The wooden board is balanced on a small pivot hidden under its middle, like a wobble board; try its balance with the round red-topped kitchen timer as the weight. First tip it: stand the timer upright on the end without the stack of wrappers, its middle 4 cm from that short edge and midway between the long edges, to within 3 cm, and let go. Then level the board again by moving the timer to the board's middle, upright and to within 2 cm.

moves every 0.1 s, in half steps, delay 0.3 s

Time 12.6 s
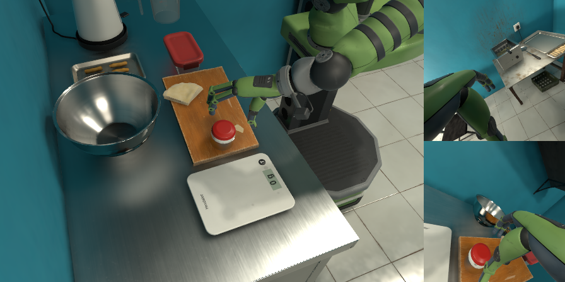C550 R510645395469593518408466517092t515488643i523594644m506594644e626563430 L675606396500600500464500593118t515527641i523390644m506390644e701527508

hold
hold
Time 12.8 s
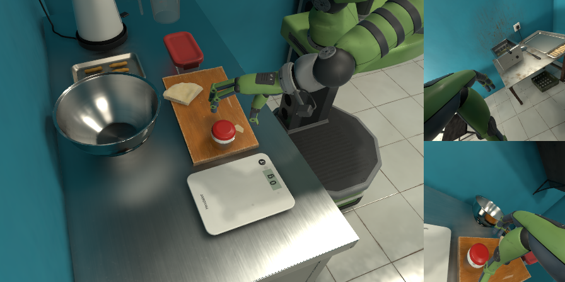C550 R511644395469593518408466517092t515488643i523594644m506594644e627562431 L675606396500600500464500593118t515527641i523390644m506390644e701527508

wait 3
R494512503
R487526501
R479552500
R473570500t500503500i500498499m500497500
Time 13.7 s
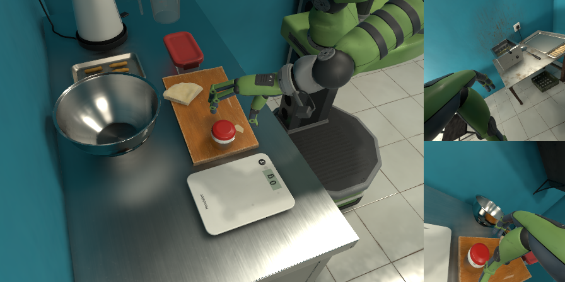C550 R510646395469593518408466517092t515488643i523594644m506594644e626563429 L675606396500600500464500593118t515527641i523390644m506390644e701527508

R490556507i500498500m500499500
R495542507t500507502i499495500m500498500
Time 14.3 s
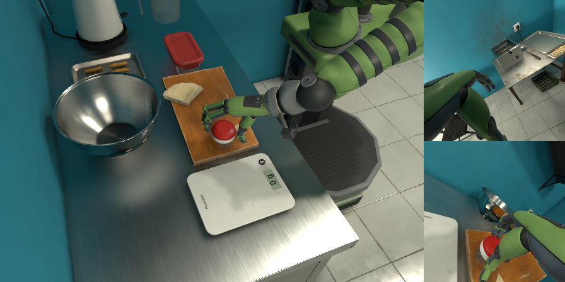C550 R506661395469593518408466517080t515494644i523589644m506590644e623573421 L675606396500600500464500593118t515527641i523390644m506390644e701527508

Rt500499500
hold
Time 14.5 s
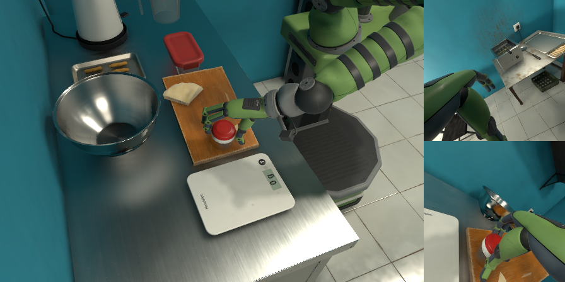C550 R506663395469593518408466517079t515495644i523587644m506589644e623574420 L675606396500600500464500593118t515527641i523390644m506390644e701527508

Rt500505501i500495500m500495500
Rt500504501
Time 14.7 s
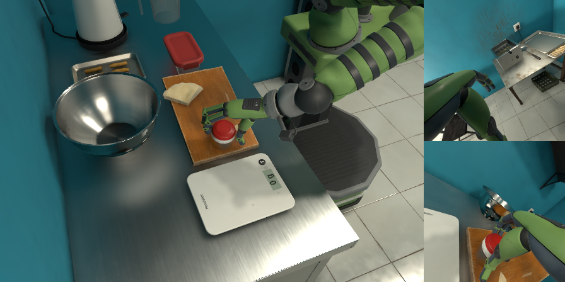C550 R506663395469593518407466517079t515494644i523588644m506589644e623574420 L675606396500600500464500593118t515527641i523390644m506390644e701527508

Rt500504501i500495500m500495500
Rt500499500i500495500m500501500
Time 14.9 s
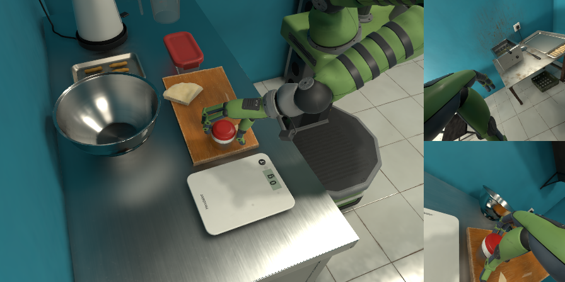C550 R506663395469593518407466517080t515494644i523588644m506588644e623573420 L675606396500600500464500593118t515527641i523390644m506390644e701527508

Rt500503501i500498500m500499500
Rt500509502i500495499m500497499
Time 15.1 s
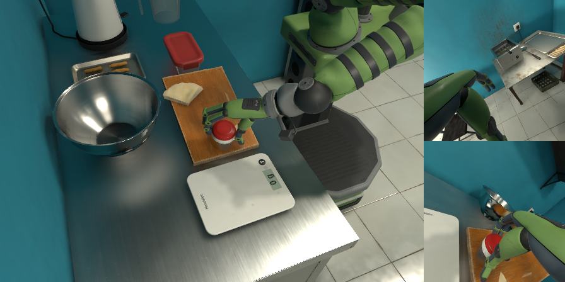C550 R506663395469593518407466517072t515497645i523583644m506585644e622573420 L675606396500600500464500593118t515527641i523390644m506390644e701527508

Rt500516503i499492499m500495499
Ri499491498m500495499
R500494503497500500500t500514502i499489498m500493499
R501488504494500500500
R501484504492500500500
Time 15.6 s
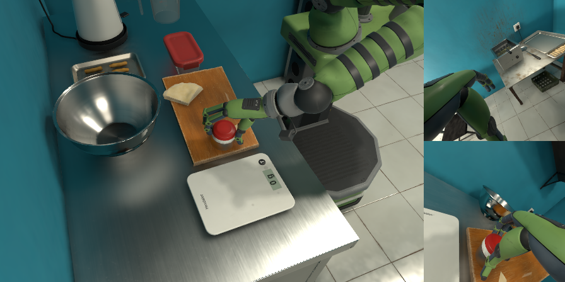C550 R506663395469593518407466517069t515500646i523583644m506584643e623573420 L675606396500600500464500593118t515527641i523390644m506390644e701527508

R501480504490500498500
R501476504487498498500
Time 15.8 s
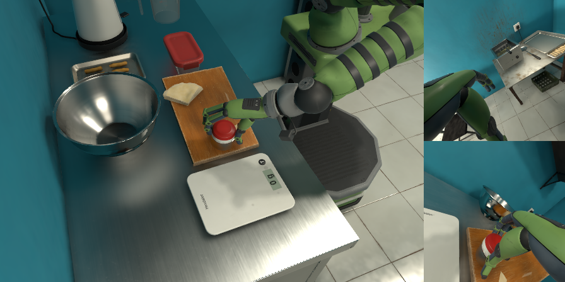C550 R506663395469593518407466517068t515501646i523583644m506584643e623573420 L675606396500600500464500593118t515527641i523390644m506390644e701527508

R500468506483500496500
R493458525485500498500
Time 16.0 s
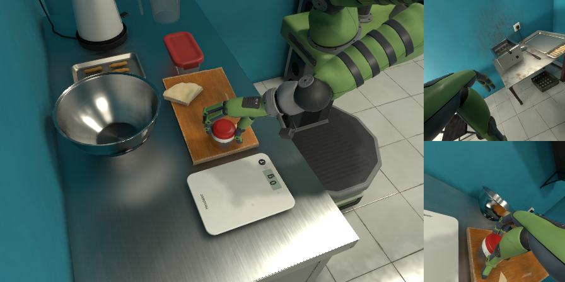C550 R506662396469594516407467517068t515501646i523583644m506584644e623572421 L675606396500600500464500593118t515527641i523390644m506390644e701527508

R481450557
R471454593
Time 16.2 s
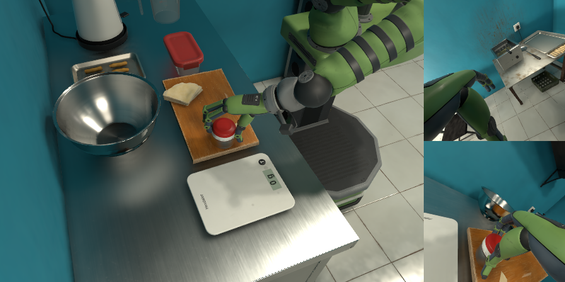C550 R506661395470595513407468518068t515501646i523583644m506584644e622570422 L675606396500600500464500593118t515527641i523390644m506390644e701527508

R459468620
R459490625
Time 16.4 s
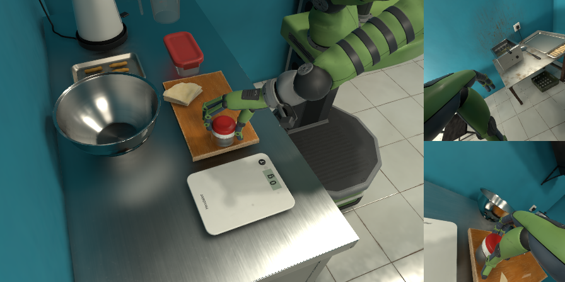C550 R505658396471595508407470520068t515501646i523583644m506584644e622567424 L675606396500600500464500593118t515527641i523390644m506390644e701527508

R461510615500500500500
R471524588
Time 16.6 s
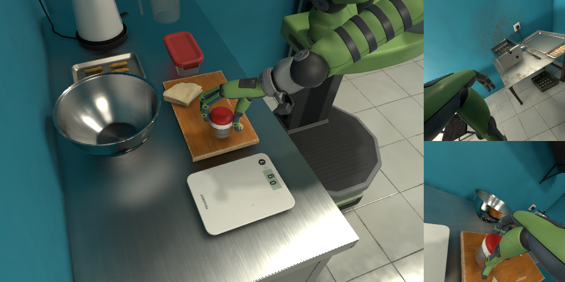C550 R503654402471595507407470520068t515501646i523583644m506584644e622563427 L675606396500600500464500593118t515527641i523390644m506390644e701527508

R481528557t502512502i499489499
R493524531
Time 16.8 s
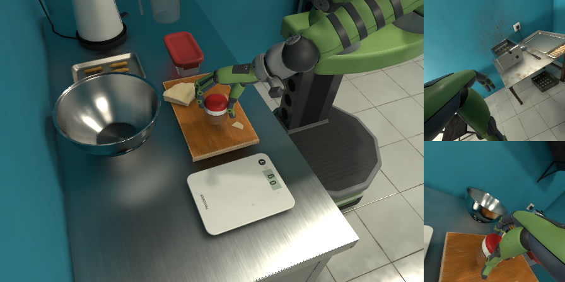C550 R500653412471596506407471520068t515501646i523583644m506584644e620560429 L675606396500600500464500593118t515527641i523390644m506390644e701527508

hold
hold
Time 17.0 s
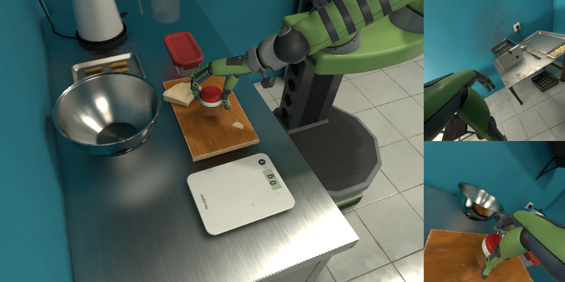C550 R497654420471596506407471520068t515501646i523583644m506584644e618560428 L675606396500600500464500593118t515527641i523390644m506390644e701527508

hold
hold
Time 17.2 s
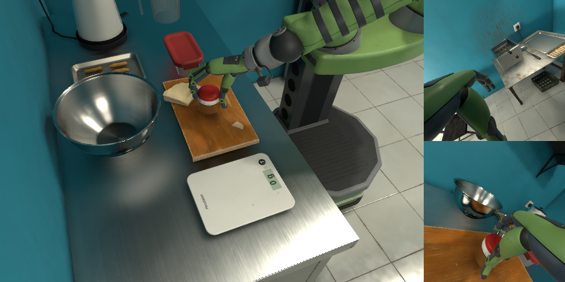C550 R496657423471596506407471520067t516501646i523583644m506584644e617561426 L675606396500600500464500593118t515527641i523390644m506390644e701527508

R501498501
R501502501
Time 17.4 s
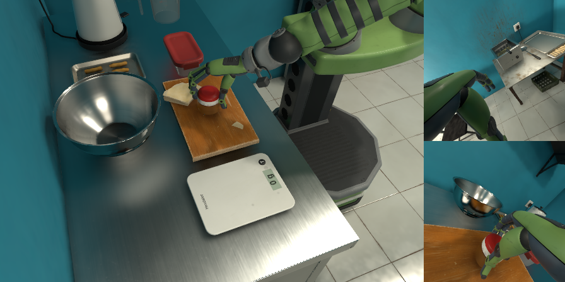C550 R496658423471596506407471520067t516501646i523582644m506584644e617562426 L675606396500600500464500593118t515527641i523390644m506390644e701527508

R501506501
R500508503t499512501
R500508503
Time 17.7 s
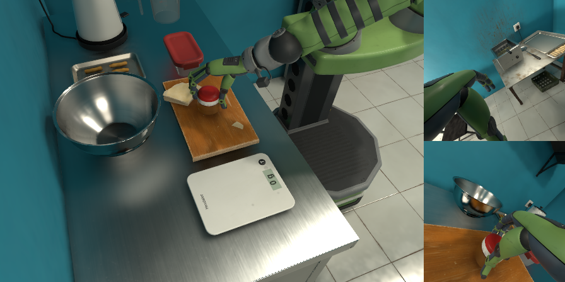C550 R496658423471596506407471520067t516501646i523582644m506584644e617562426 L675606396500600500464500593118t515527641i523390644m506390644e701527508

R501506504
R503506503
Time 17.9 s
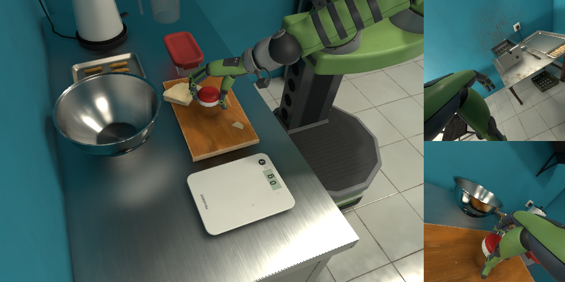C550 R496659423471596506407471520067t516501646i523582644m506584644e617562425 L675606396500600500464500593118t515527641i523390644m506390644e701527508

R501496501
R500496503
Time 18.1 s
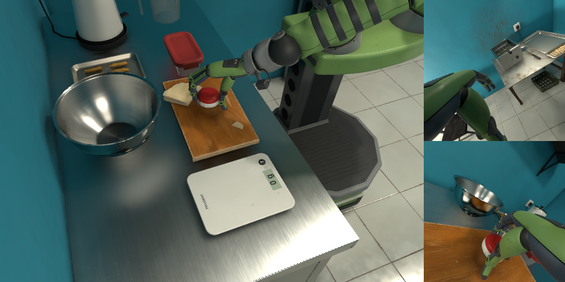C550 R496660423471596506407471520068t515500645i523583644m506584644e617563425 L675606396500600500464500593118t515527641i523390644m506390644e701527508

R500496503
hold
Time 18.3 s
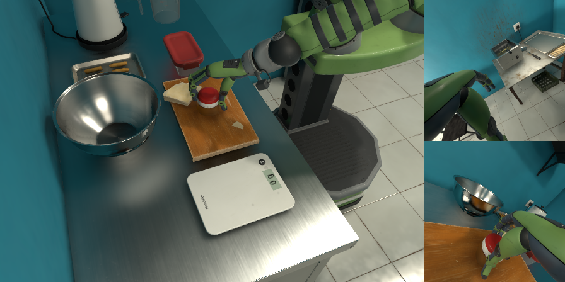C550 R496660423471596506407470520068t515501645i523583644m506584644e617563425 L675606396500600500464500593118t515527641i523390644m506390644e701527508

hold
hold
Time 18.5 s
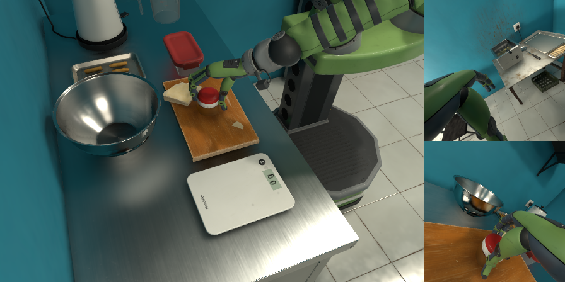C550 R496660423471596506407471520068t515501645i523583644m506584644e617563425 L675606396500600500464500593118t515527641i523390644m506390644e701527508

Rt501509502i499491499m500495499
Rt500503501i500497500m500498500
Rt500499500i500501500m500501500
Rt500499500i500501500
Rt500499500i500502500m500502500
Rt500498500i500502500m500502500
Rt500494499i500506500m500506500
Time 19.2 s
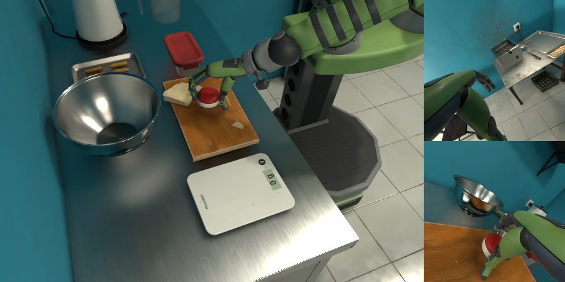C550 R496659423471596506407471520072t515498645i523585644m506586644e616563425 L675606396500600500464500593118t515527641i523390644m506390644e701527508

Rt500493498i500505500m500504500
Rt500496499i500502500m500501500
hold
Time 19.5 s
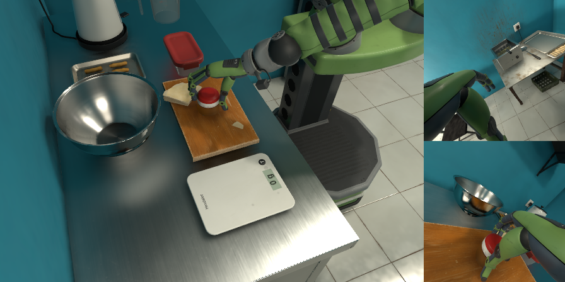C550 R496659423471596506407471520075t515497645i523586644m506587644e616563425 L675606396500600500464500593118t515527641i523390644m506390644e701527508

Rt500496499i500504499m500503499
R503488503t500495499m500505499
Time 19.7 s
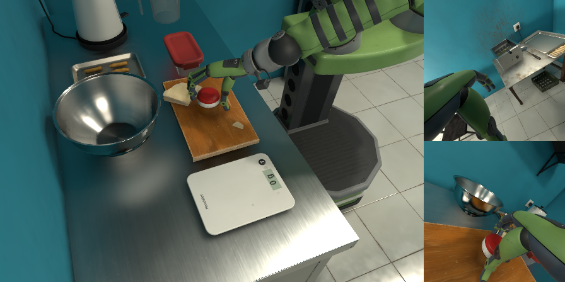C550 R496659423471596506407471520083t515492644i523590644m506591644e617563425 L675606396500600500464500593118t515527641i523390644m506390644e701527508

R503474503m500504500
R503450503
R505428503
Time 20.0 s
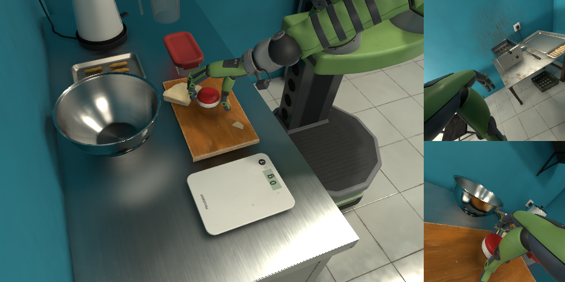C550 R496659423471596506407470520087t515490643i523592644m506592644e617563425 L675606396500600500464500593118t515527641i523390644m506390644e701527508

R514404504499500499500
R522388507
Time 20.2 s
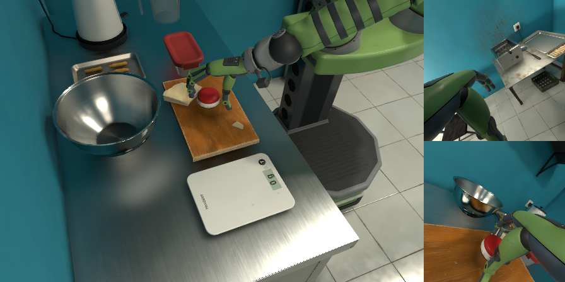C550 R496657423471596506407470520092t515488643i523594643m506595644e617562425 L675606396500600500464500593118t515527641i523390644m506390644e701527508

R532384509500500497500
R538392509500500497500
